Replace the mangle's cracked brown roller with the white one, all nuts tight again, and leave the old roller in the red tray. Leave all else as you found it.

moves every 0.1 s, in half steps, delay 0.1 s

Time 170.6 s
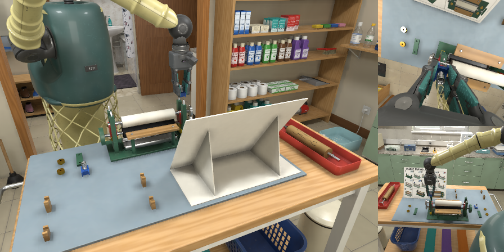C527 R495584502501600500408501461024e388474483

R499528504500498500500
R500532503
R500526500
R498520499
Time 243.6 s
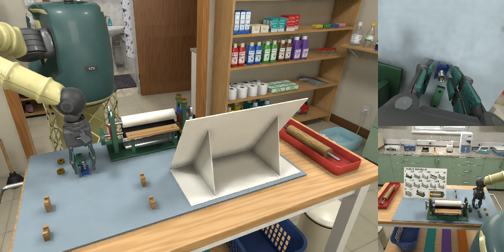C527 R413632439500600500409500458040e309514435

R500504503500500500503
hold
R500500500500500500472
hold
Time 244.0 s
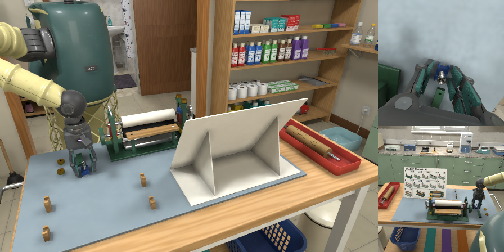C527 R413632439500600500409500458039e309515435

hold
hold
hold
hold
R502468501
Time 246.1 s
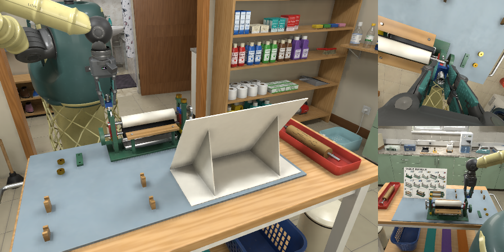C527 R430584474500600500409500459024e320486448

hold
hold
hold
hold
hold
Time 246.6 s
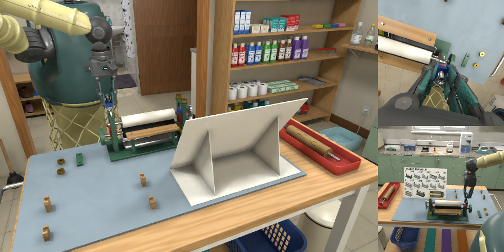C527 R430584474500600500409500459024e320486448

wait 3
R503514500500502500500
R505530497500504500500
R505532497
R501524498
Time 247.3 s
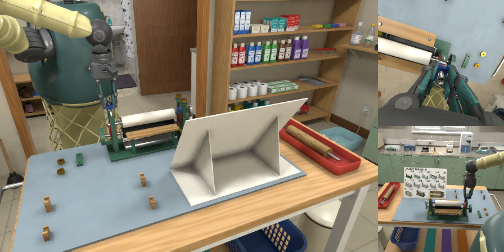C527 R431588474500600500408500461024e322487447

R499520502e504510495
R499518502e502512494
Re503506497
hold
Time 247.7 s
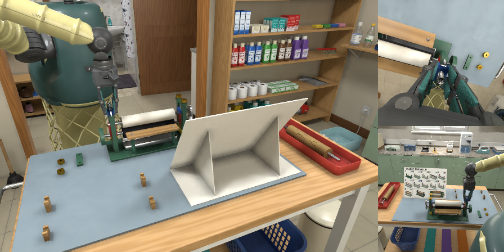C527 R430592474500600500408500461024e323489446

R500500503
hold
R499504502
R500522500
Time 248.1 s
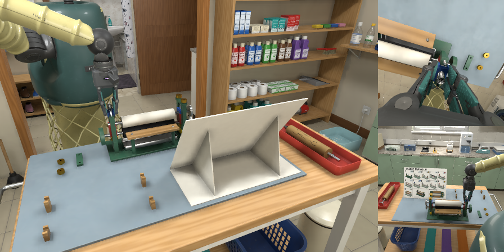C527 R431593474500600500408500461024e323489446

R500540500e513518490
R502544501e515520489
R502538501500500500514e512516492
R500522500498500499506
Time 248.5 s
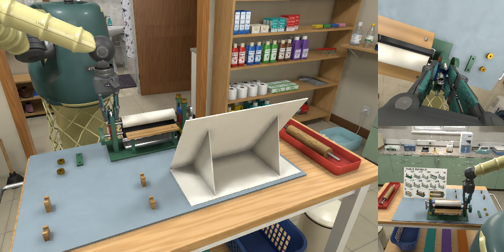C527 R431601474500600500408500461024e326492444

hold
hold
hold
hold
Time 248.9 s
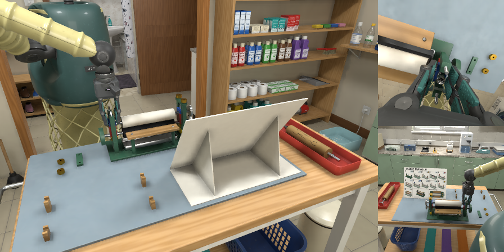C527 R431602473500600500408500461031e326492444

R500466503
R497434500500500500504e474476512
R485416490e456478512
R467424477502500501507e437484510
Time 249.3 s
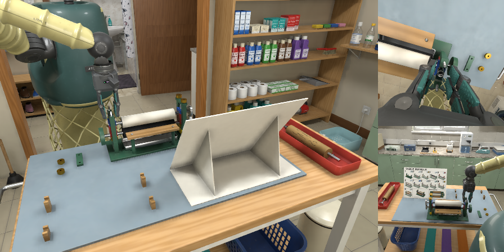C527 R430593473500600500408500461035e324490446

R435450453e408502504
R409484434500498500505e386524498
R400518429e389542495
R406544434e401552493
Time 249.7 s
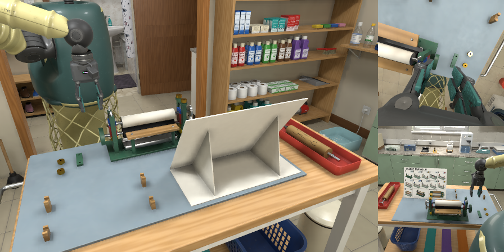C527 R413586460501600500408501460045e299492446

R433580452e441554487
R461610475500498503500e481552479
R482628490e516548474
R497624497499498502504e533544473
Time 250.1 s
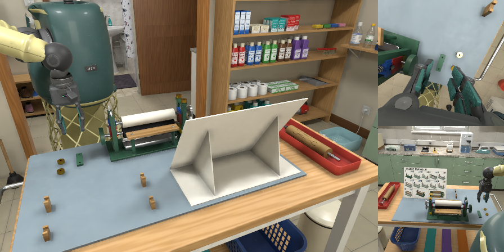C527 R403607453500600501409500459045e292504442

R499606502e533538476
R500582503e528528482
R500546503498500499497e513518490
R500518503e503508497
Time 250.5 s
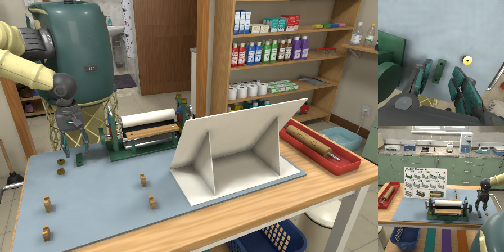C527 R402625453499600500409500459047e298510438

hold
R500498500
hold
hold
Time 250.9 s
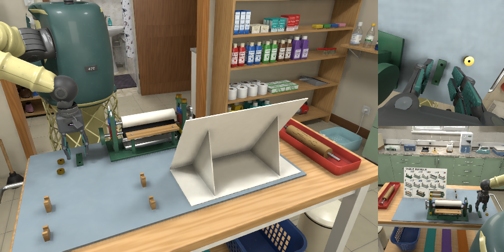C527 R402625453500600500409500458046e298510438

hold
hold
R497518516500500500496
R492536528500500500492
R492540522
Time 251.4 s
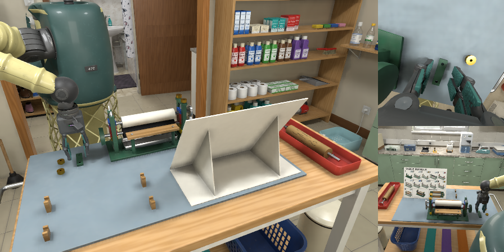C527 R401629455500600500409500459038e299511437

R498532509
R500518503
hold
hold
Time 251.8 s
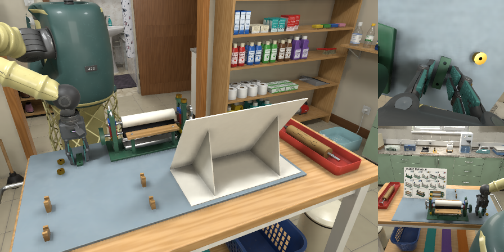C527 R401634456500600500409500458038e301513437

R499498502500500500474
R500500500
Re497508497
hold
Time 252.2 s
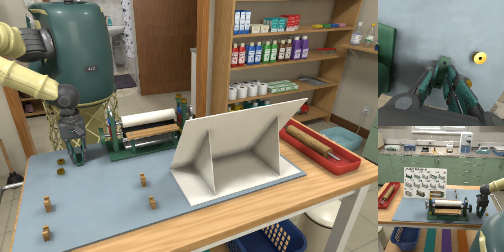C527 R401634456500600500409500458021e301513437

hold
hold
R502470501
R502438501
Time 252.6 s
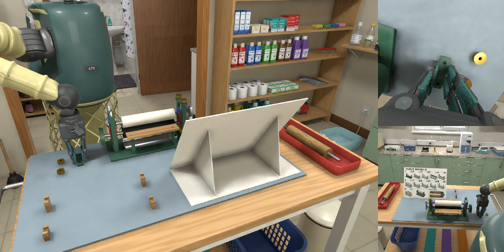C527 R401632456500600500409500459021e300512437

R502406501e465464520
R502386501e459462523
R500376500e461456527
R504374501e468454528
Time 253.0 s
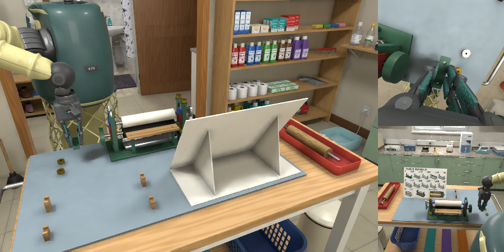C527 R401612456500600500409500458021e294507440

R518380507e489454525
R535386514e516450521
R567412525e558446512
R594446537e597450506
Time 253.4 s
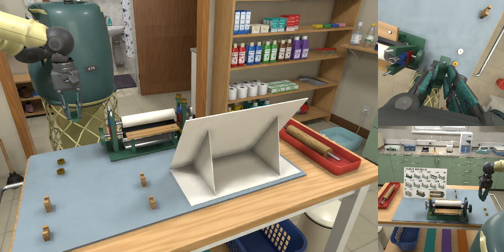C527 R406587459500600500409500458021e291496446

R609476545e618460503
R609496545e618472503
R581510534e591488501
R550520521e557500498
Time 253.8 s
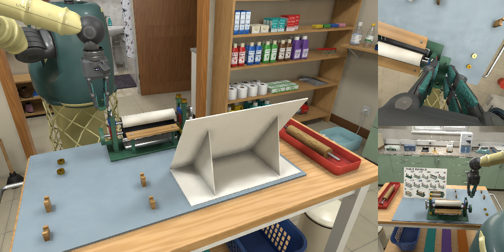C527 R428583468499600500409499458021e314487447

R521514510
R506506502
hold
hold
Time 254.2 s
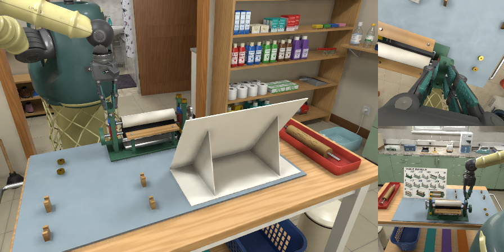C527 R432586470500600500409500458021e322487447

hold
hold
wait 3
R498500509500502500500
R494500516500504500500
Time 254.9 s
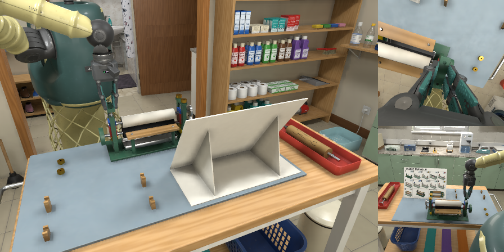C527 R432586471500600500409500459021e322487447

R494500516
R495502512500502500500
R496504507
R499506504
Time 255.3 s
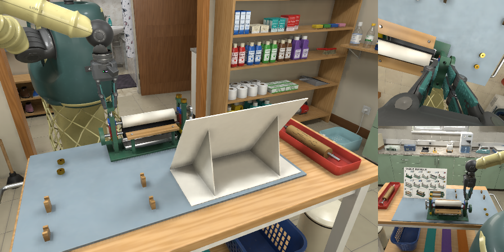C527 R431586473500600500408500460021e321486448

R500510503
R500516503
hold
hold
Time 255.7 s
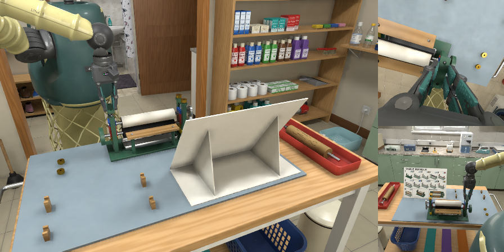C527 R431589474500600500408500460021e323487448

hold
R500514500e504510493
R500528500500502500514e508514491
R500524500e507510495
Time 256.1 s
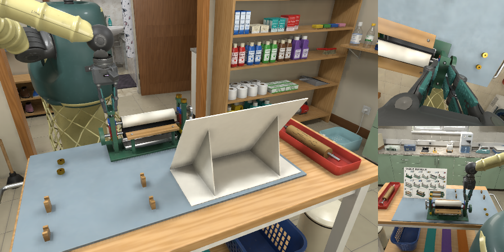C527 R431591474500600500408500461022e323487447

Re501504498
hold
hold
hold
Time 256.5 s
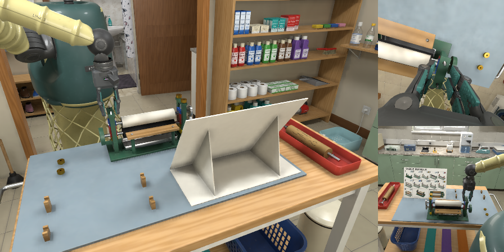C527 R431593474500600500408500461036e323489446

hold
hold
R493470496500498500505
R479444488e457486508
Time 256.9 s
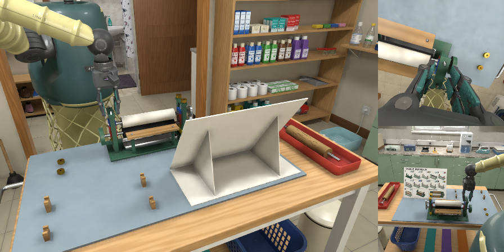C527 R430591473500600500408500461041e322488447

R439452467e415500505
R402480446e381520499
R384496433e364536500
R382502432499498502504e364546503
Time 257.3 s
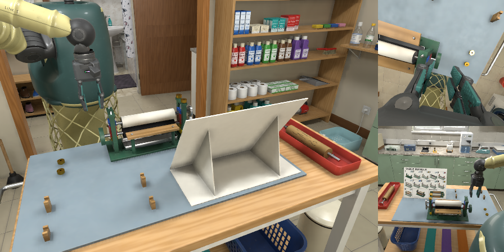C527 R416584464501600500408501460041e306489447

R387518439e371554507
R396538444e390560507
R420574456e425562499
R446608471500498503500e461558488
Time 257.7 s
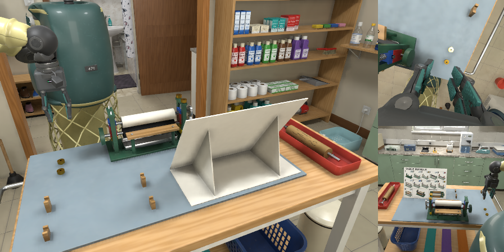C527 R391593450501600500409501460045e275504447

R474628484e500548479
R493628496499498502504e522540474
R499610504
R500586503
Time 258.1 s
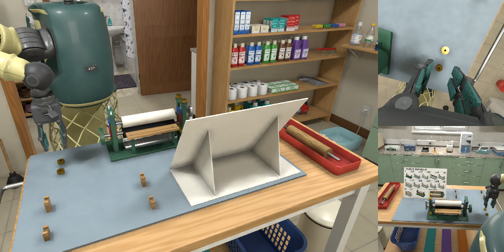C527 R388619448499600500409499458049e278513442

R502548501498500499497
R502516501
R500502503
hold
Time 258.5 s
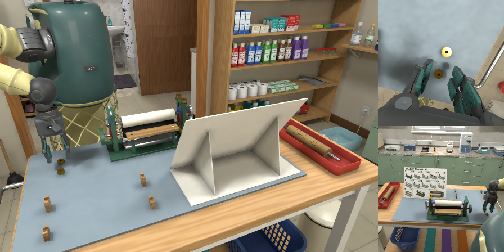C527 R388626448500600500409500458046e280515441

hold
hold
hold
hold
R496514515500500500495
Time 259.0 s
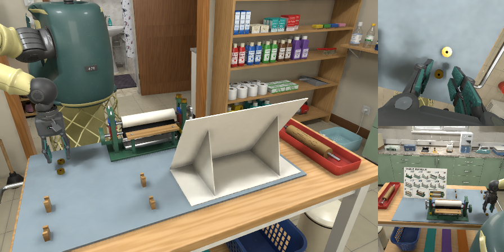C527 R388626448500600500409500458046e280515441

R491530526500500500492e500516494
R492538522
R496532507
R500518503
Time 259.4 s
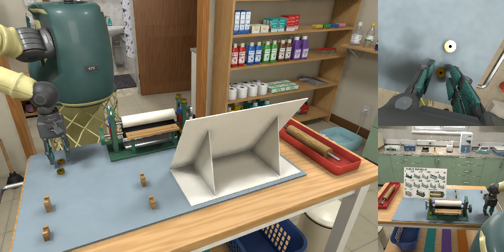C527 R386632451500600500409500458038e282517440

hold
hold
R500498500500500500474
hold
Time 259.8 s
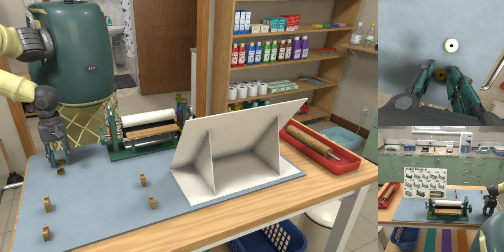C527 R386633451500600500409500458038e282518439

hold
hold
hold
hold
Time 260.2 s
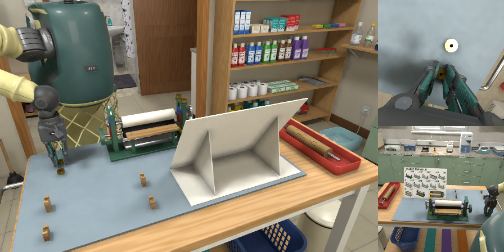C527 R386633451500600500409500458020e282518439

R502470501500482500500
R502440501500460500500e476484513
R502422501500434500500e470482517
R499420502502414501500e472482518
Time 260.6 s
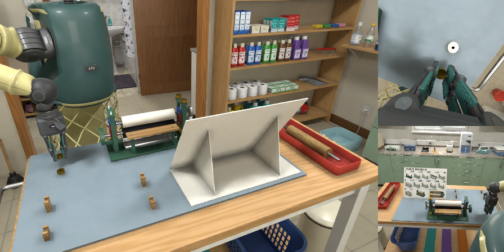C527 R386623451500600499424500435020e277515442

R500416500502404501500e475484518
R502418501502402501500e474488515
R502418501500402500500e483488514
R502420501500400500500e481490513
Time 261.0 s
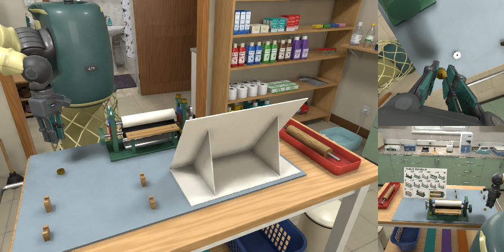C527 R386605451501600500486500401020e271512445

R507424504500400503500e486500504
R514430509500398503500e500498500
R520438514502398501500e510486501
R530448520500396500500e521482497
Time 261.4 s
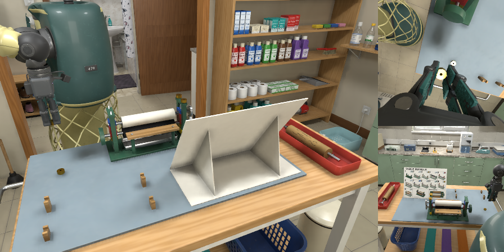C527 R388592452500600500550500413020e270512446

R539456528500392500500e536482491
R549468536502390501500e550482487
R559480542502390501500e561480483
R567490548501392498500e575484482
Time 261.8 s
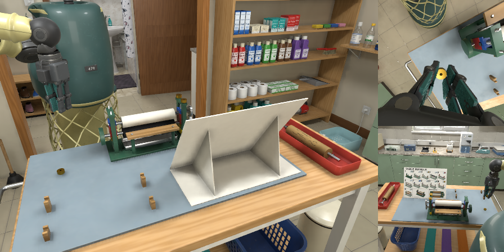C527 R398583460499600500599501486020e281506444

R571496552501394498500e579488480
R573500553501394498500e584492481
R573500553501392498500e585496483
R573500553501392498500e587500484
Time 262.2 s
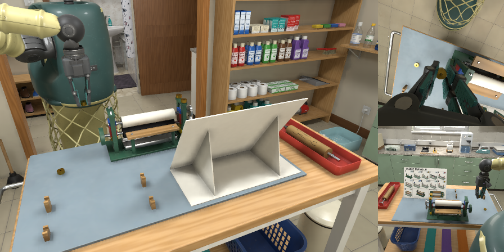C527 R413582472500600500579500562020e300504440

R564506548503400500500e580504486
R550516537503414500500e566512487
R532520524501438498500e542516491
R514512512500470497500
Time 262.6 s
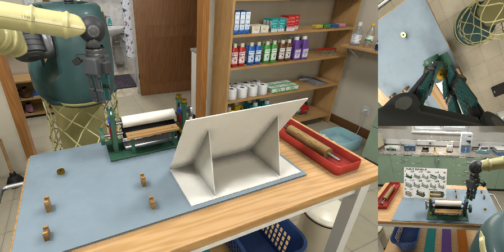C527 R424585480499600500528500596020e314505438

hold
R500498500500500500500
hold
hold
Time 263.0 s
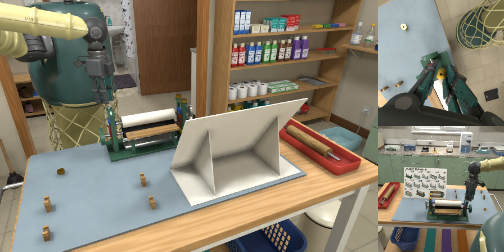C527 R425585481500600500524500597020e315506438

hold
hold
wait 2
R507500498
R513502497
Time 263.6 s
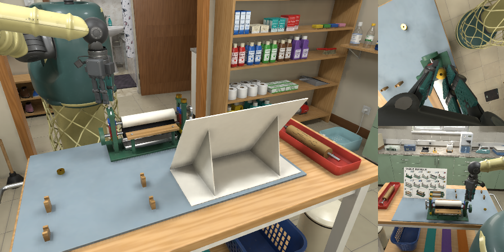C527 R425585481500600500524500597020e315506438

R514504496
R511504496
R507504498
R503504500
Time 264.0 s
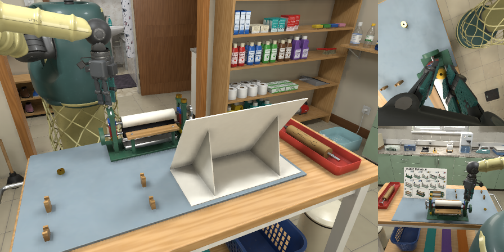C527 R427586480500600500524500597020e317506438

R502508501
R502514501
R502516501
R500518500
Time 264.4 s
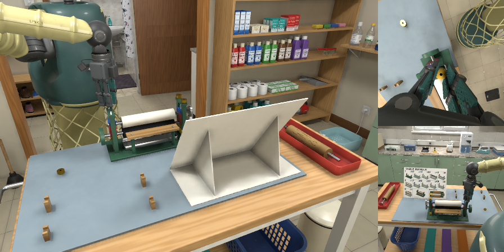C527 R428588480500600500524500597020e318506438

hold
hold
R499504502500542500508e499494502
R499504502500586500500e500484506
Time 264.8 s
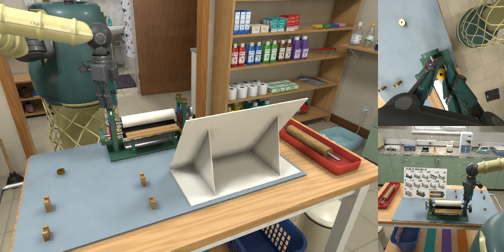C527 R428589480500600500535500594020e318506438

R499502502500604500500
R499500502499604502500e504472511
R499498502499606502500
R499498502500606500500e504470514
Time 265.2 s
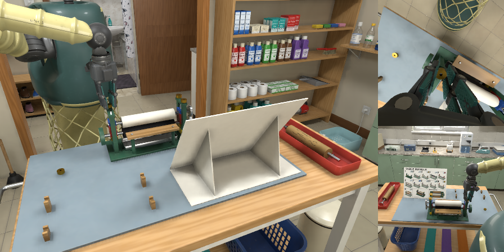C527 R428589480500600500591499542020e318500440

R499498502499606502500
R499498502499606502500e506468515
R499498502499606502500
R499498502500606500500e506466518
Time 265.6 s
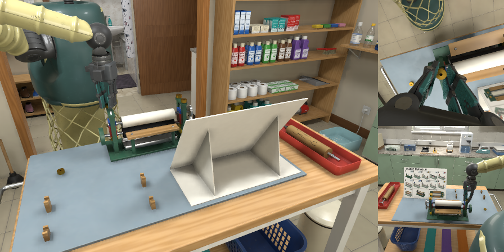C527 R428589480500600500594500466020e320494443

R499498502500608500500
R499498502499610502500e509460523
R497498500499610502500
R497498500499610502500e511456527
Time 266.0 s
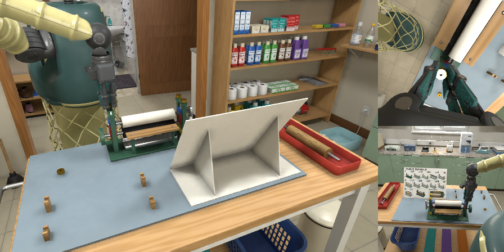C527 R428589480501600500540500408020e321485448

R497498500499610502500
R497498500499610502500e517452533
R497498500499610502500
R497498500499610502500e521450541
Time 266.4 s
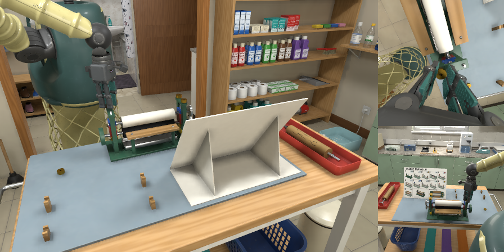C527 R428589480501600500461501408020e324475455

R497498500499612502500
R497498500499614502500e527444552
R497498500499618502500
R497498500499620502500e538438563
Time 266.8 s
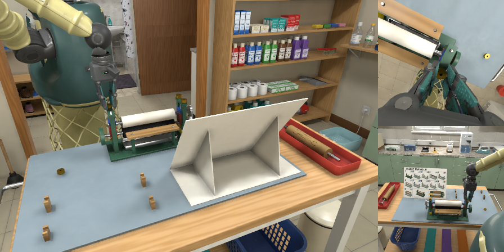C527 R428589480501600500410501457020e328467463

R497498500499622502500e541440569
R497498500499620502500
R496498499499622502500e551440585
R496498499497614503514
